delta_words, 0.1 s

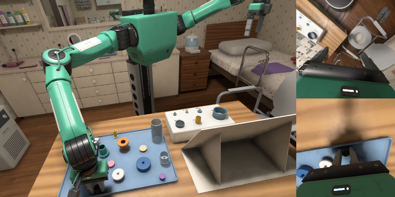R -226 558 301, -1 100 0, -99 -1 -15, 25. L 506 165 823, 0 100 0, 78 0 62, 110. Base. Camera 579, -4 53 85, 100 8 0

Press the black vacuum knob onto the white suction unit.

R up 2 close 12 L right 0 tipaway 0 B500500500
